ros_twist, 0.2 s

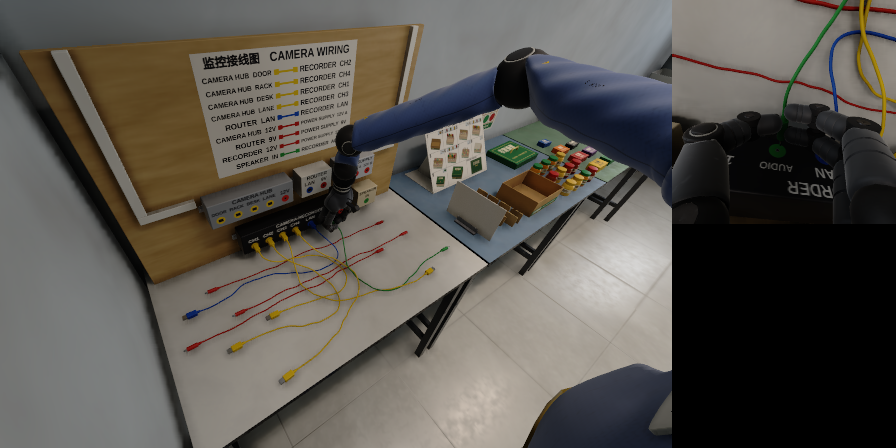R 863 -405 62, 11 0 -99, 1 100 0, 1, tips 0 -14 159, 15 9 160, -15 11 161. Base. Camera 288 185 822, 51 -53 -68, -68 -73 6

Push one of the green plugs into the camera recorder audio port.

twist: {linear: {x: 0.018, y: -0.004, z: -0.010}, angular: {x: 0.01, y: 0.00, z: -0.13}}
gripper: {position: 0.000}
thumb: {thumb_x: 0.000, thumb_y: 0.000, thumb_z: 0.000}
index: {index_x: 0.000, index_y: 0.000, index_z: 0.000}
middle: {middle_x: 0.000, middle_y: 0.000, middle_z: 0.000}
cmd_vel: {linear: {x: 0.000, y: 0.000}, angular: {z: 0.00}}
